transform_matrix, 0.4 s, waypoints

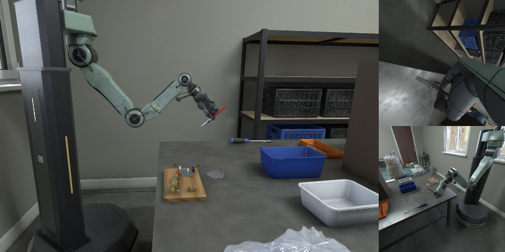R 451 -564 133, -31 -72 -62, 92 -7 -38, 0, tips 24 44 128, 25 66 131, 8 54 76, -13 52 67. Base. Camera -641 -1137 361, 81 54 -22, 56 -83 1
matrix: -0.231 0.922 -0.311 0.451 0.688 -0.071 -0.723 -0.564 -0.689 -0.380 -0.618 0.133; gripper: 0.000; thumb: 0.024 0.044 0.128; index: 0.025 0.066 0.131; middle: 0.008 0.054 0.076; ring: -0.013 0.052 0.067
base: 0.000 0.000 0.000

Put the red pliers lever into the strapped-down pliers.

matrix: -0.231 0.922 -0.310 0.451 0.687 -0.071 -0.723 -0.565 -0.689 -0.380 -0.618 0.134; thumb: 0.026 0.051 0.125; index: 0.027 0.058 0.126; middle: 0.008 0.053 0.076
base: -0.001 0.000 -0.204
